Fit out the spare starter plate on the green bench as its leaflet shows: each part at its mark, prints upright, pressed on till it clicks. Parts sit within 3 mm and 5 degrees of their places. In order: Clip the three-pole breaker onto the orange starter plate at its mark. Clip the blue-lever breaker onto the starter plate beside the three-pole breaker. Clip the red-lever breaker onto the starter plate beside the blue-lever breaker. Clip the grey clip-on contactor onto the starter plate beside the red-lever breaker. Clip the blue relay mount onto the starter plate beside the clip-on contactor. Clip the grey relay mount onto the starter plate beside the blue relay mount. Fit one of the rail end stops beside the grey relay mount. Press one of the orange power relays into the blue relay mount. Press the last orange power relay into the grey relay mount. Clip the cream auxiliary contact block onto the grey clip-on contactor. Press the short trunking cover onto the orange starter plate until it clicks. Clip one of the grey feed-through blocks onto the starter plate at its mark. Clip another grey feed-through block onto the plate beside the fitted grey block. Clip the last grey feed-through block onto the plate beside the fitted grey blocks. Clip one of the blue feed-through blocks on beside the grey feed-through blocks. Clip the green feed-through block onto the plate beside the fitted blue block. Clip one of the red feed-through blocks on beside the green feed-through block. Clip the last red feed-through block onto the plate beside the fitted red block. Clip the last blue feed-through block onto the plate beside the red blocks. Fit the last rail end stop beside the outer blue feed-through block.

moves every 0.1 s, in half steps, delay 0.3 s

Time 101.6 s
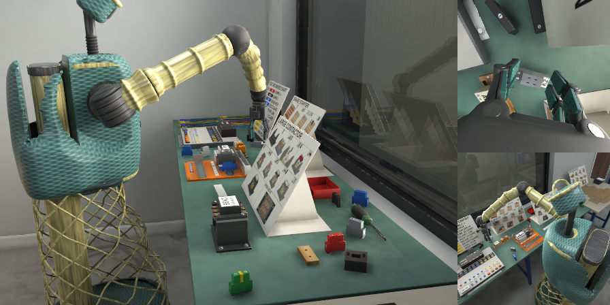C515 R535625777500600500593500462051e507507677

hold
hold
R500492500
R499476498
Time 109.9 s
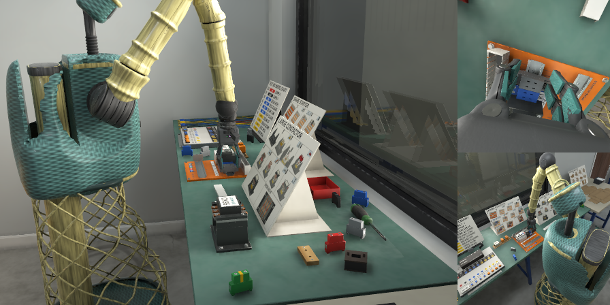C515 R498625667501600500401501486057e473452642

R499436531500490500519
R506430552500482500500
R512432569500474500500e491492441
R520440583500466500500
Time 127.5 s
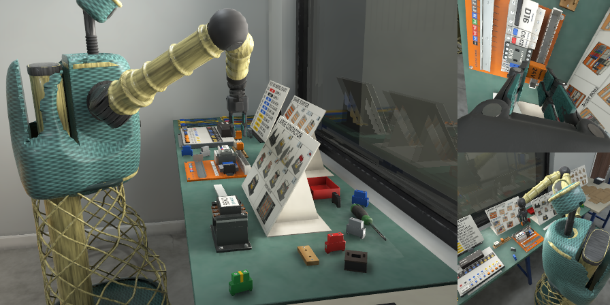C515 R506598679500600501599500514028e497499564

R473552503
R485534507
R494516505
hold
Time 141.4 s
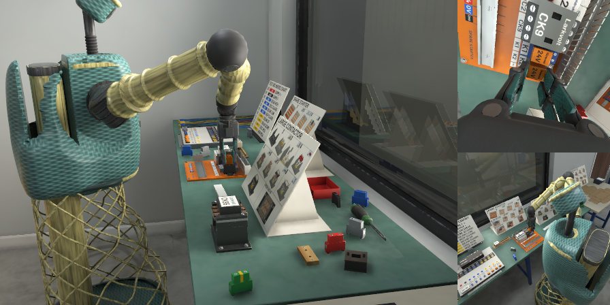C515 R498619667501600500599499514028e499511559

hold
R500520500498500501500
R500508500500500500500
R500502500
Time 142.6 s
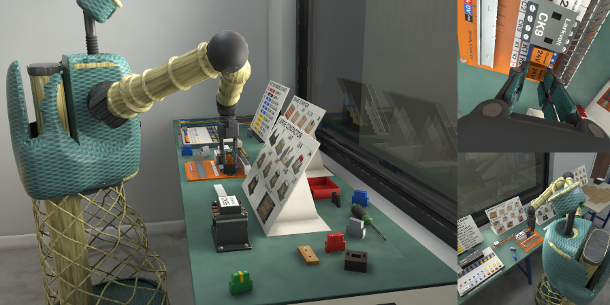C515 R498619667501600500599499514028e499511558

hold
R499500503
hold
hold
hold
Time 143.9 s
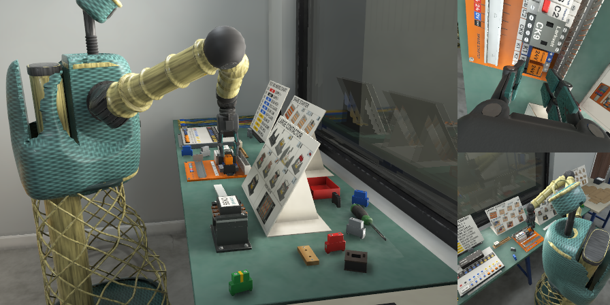C515 R498611671501600501599499514043e498506560

R503482604e535472611
R504486606500500500500e532480610
R505488608
R507488609
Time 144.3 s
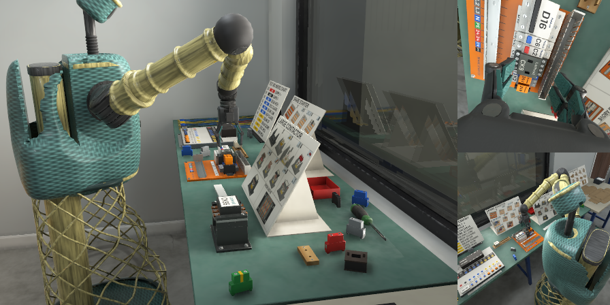C515 R499606691501600500599499514076e506498582

R509492608
R514498608
R519508605
R521516605
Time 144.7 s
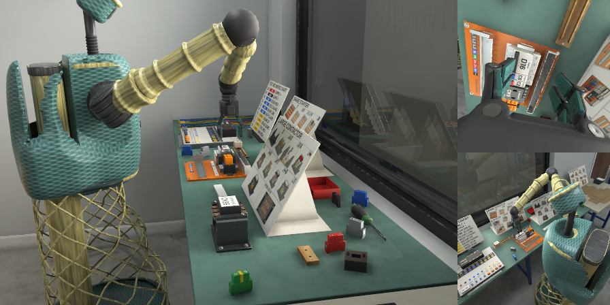C515 R500604714501600499599499514076e511495606

R520524603
R518526604503498501500
R516528603
R515532601
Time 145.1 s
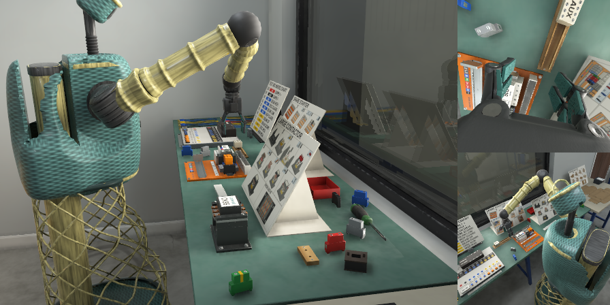C515 R504607737501600499599500514076e514498629

R514532599
R512530589
R508526556
R504520523
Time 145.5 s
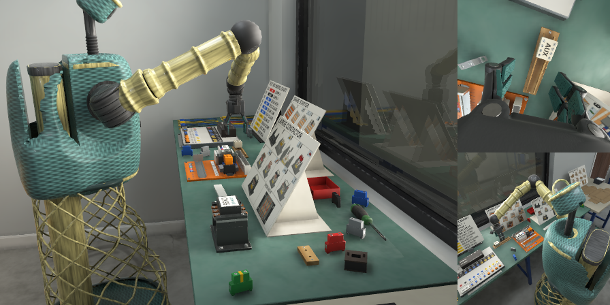C515 R507613759500600500599501515076e515505650

R504510505
R502504499
hold
hold
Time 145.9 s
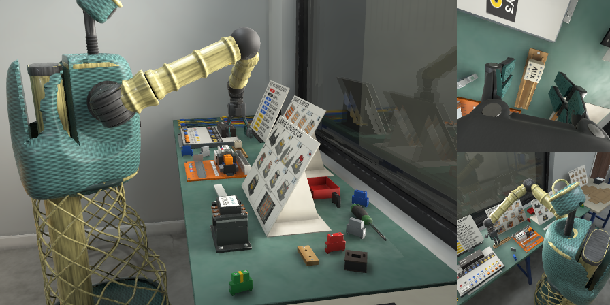C515 R508617766500600500599500515076e515509658

hold
hold
hold
R500512500498500501477
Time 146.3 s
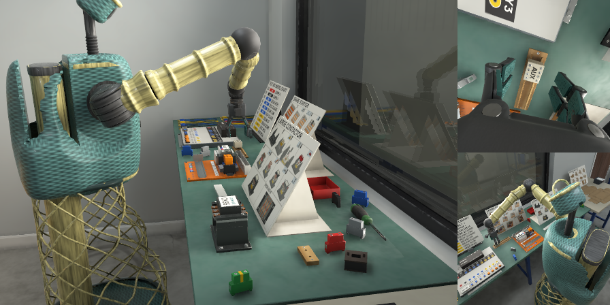C515 R508618766500600500599500515076e515509658

R501524497
R501536497
R500538500500500500482
R498530501
R498520501502500499481
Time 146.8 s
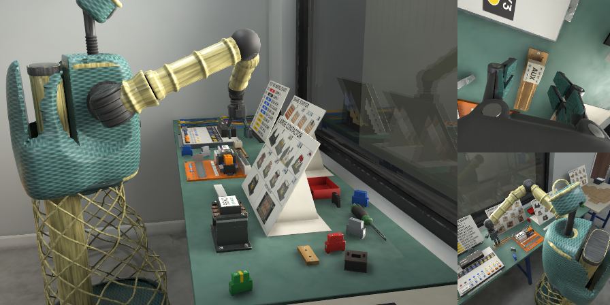C515 R509621766500600500599500515052e515512659

R498512501
hold
hold
R500494500
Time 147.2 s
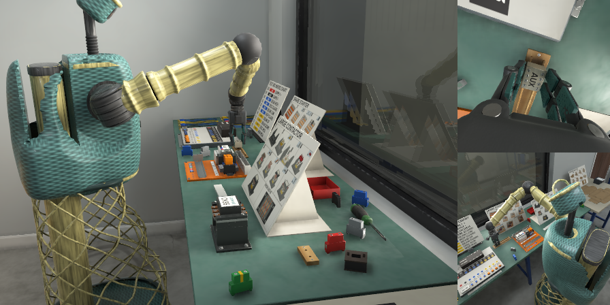C515 R509627766500600500599500514035e516514660

R499480498
R498462496
R496452486
R492446464
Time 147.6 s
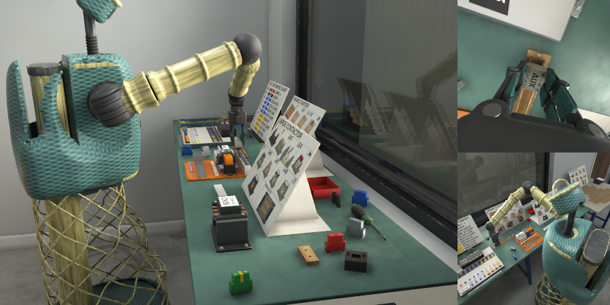C515 R509626766500600500599500514035e516513659

R488444440
R483444418498500501500
R480446408
R480450402
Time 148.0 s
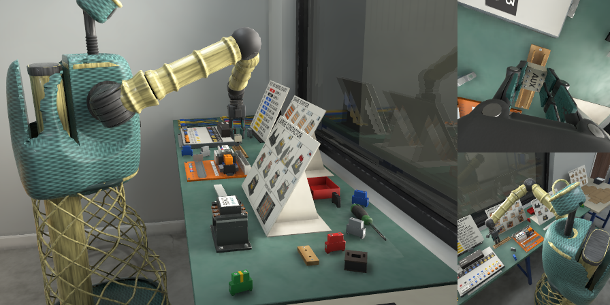C515 R507616761500600501599500515035e515505650

R482458396
R484470393
R484482391
R485492388
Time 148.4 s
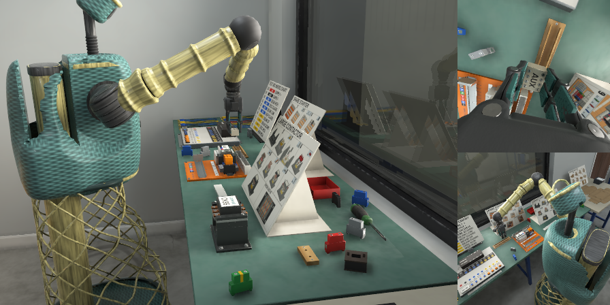C515 R503604738500600500599499515035e513497628

R485496388
R483498389
R483500389498502501500
R483502396
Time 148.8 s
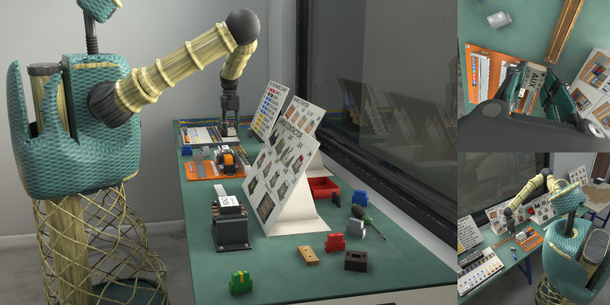C515 R500601717500600501599500515035e510495605

R485506408
R488510435
R494512463
R497508484
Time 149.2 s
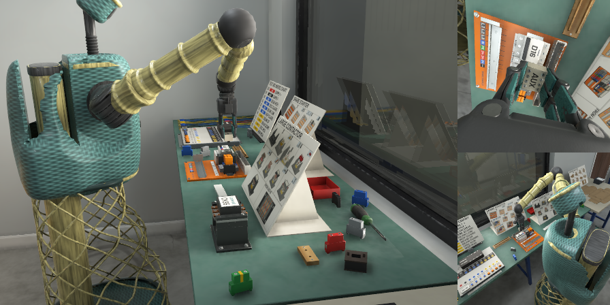C515 R496601694500600501599500514035e505497582

hold
hold
hold
hold
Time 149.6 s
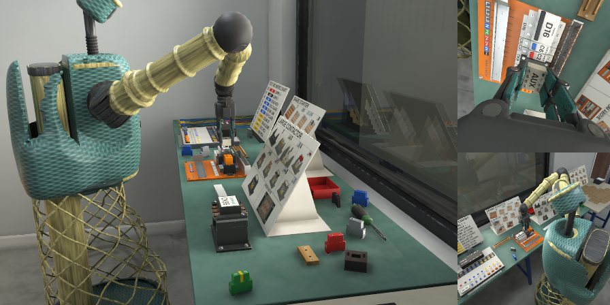C515 R495603687500600500599500514035e503498577

R499498503
hold
hold
hold
R498504501
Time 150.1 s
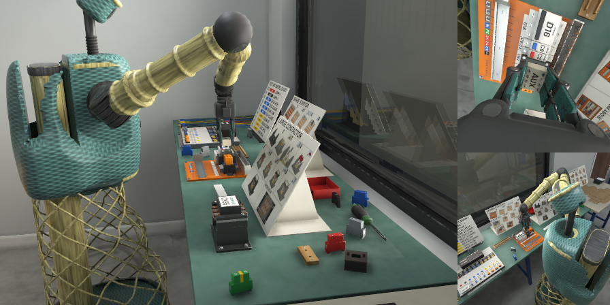C515 R495603687500600500599500514035e503498577

R499508503499498498500
R499512503
R499512503
R498512501
R500512500
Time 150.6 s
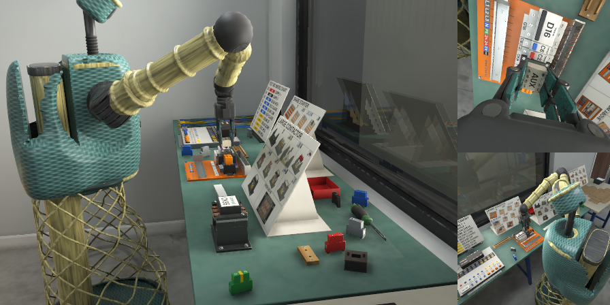C515 R495605687501600499599500515035e504498578

R500512500
R500510500
R498506501
hold
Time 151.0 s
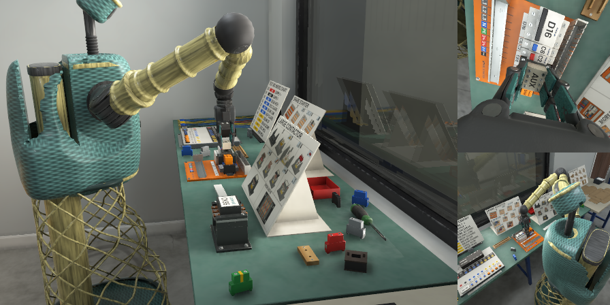C515 R495608687501600500599500515035e505499579

hold
R500508500
R500514500
R500520500
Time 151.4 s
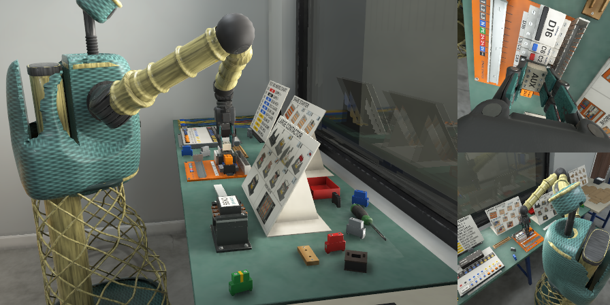C515 R495608687501600499599499515035e505499579

R500520500
R501526502
R501530502
R501532502
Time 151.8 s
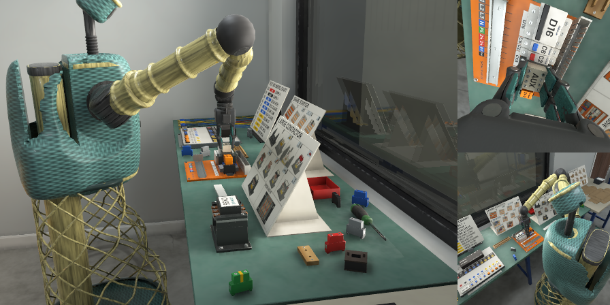C515 R495610687500600500599500515035e506500579

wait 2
R500520500
R500508500
R500502500
R500496500
